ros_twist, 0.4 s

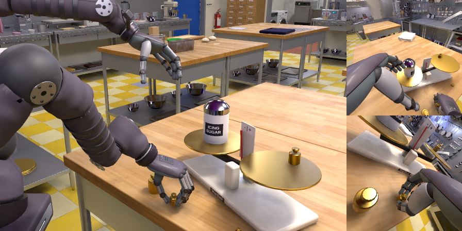R 531 202 24, 10 1 -99, 99 8 10, 16, tips 15 25 139, 22 56 141, 4 56 141, -12 51 136, -27 53 121. L 499 373 331, 25 -43 -87, -86 -50 0, 102, tips 15 17 139, 21 -101 140, 4 -100 141, -13 -101 136, -28 -104 121. Camera 522 -628 575, 1 94 -34, 100 -1 -1

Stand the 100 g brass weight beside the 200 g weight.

right_twist: {linear: {x: 0.081, y: -0.037, z: 0.174}, angular: {x: 0.00, y: 0.00, z: 0.00}}
right_gripper: {position: 0.001}
right_thumb: {thumb_x: 0.002, thumb_y: 0.008, thumb_z: -0.001}
right_index: {index_x: -0.002, index_y: -0.007, index_z: -0.001}
right_middle: {middle_x: 0.000, middle_y: -0.003, middle_z: -0.001}
right_ring: {ring_x: 0.000, ring_y: -0.003, ring_z: 0.000}
right_little: {little_x: 0.000, little_y: -0.003, little_z: 0.000}
left_twist: {linear: {x: -0.001, y: -0.001, z: 0.000}, angular: {x: 0.00, y: 0.00, z: 0.00}}
left_gripper: {position: 0.103}
left_thumb: {thumb_x: 0.000, thumb_y: 0.000, thumb_z: 0.000}
left_index: {index_x: 0.000, index_y: 0.000, index_z: 0.000}
left_middle: {middle_x: 0.000, middle_y: 0.000, middle_z: 0.000}
left_ring: {ring_x: 0.000, ring_y: 0.000, ring_z: 0.000}
left_little: {little_x: 0.000, little_y: 0.000, little_z: 0.000}
